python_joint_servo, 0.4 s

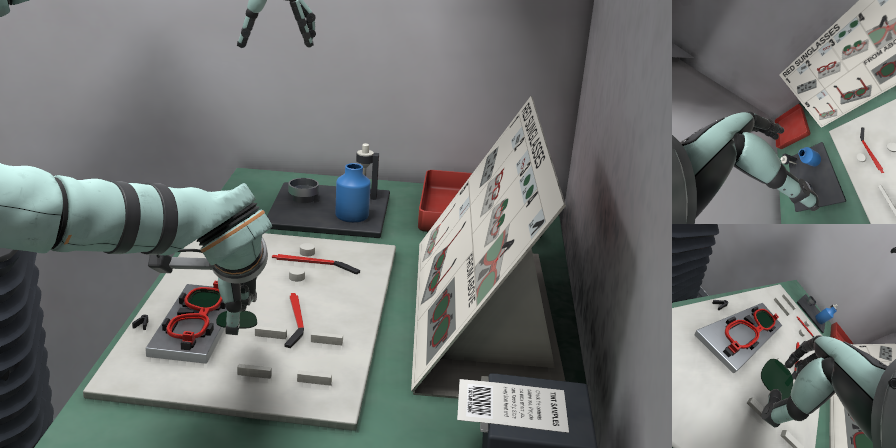R joints 51 84 -59 97 138 -59 -48, 463 -331 897, 1 0 -100, 31 95 0, 23, tips 13 15 91, 14 63 92, 5 38 54. L joints 107 43 -67 90 105 -107 104, 558 33 1155, 0 0 -100, -100 0 0, 81, tips 13 10 103, 18 -89 104, 3 -90 105. Torso joints 247. Base. Camera 370 -1304 1472, 19 89 -41, 98 -20 3
right.servo_j([0.893, 1.472, -1.022, 1.696, 2.410, -1.033, -0.832])
right.gripper.move(0.023)
right.move_thumb(0.013, 0.015, 0.091)
right.move_index(0.014, 0.063, 0.092)
right.move_middle(0.005, 0.038, 0.054)
left.servo_j([1.873, 0.747, -1.176, 1.572, 1.835, -1.873, 1.818])
left.gripper.move(0.081)
left.move_thumb(0.013, 0.010, 0.103)
left.move_index(0.018, -0.089, 0.104)
left.move_middle(0.003, -0.090, 0.105)
torso.move(0.247)
base.move(0.000, 0.000, 0.000)

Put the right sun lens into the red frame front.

right.servo_j([0.914, 1.435, -1.008, 1.668, 2.474, -1.183, -0.918])
right.gripper.move(0.008)
right.move_thumb(0.013, 0.018, 0.090)
right.move_index(0.014, 0.058, 0.090)
right.move_middle(0.005, 0.037, 0.055)
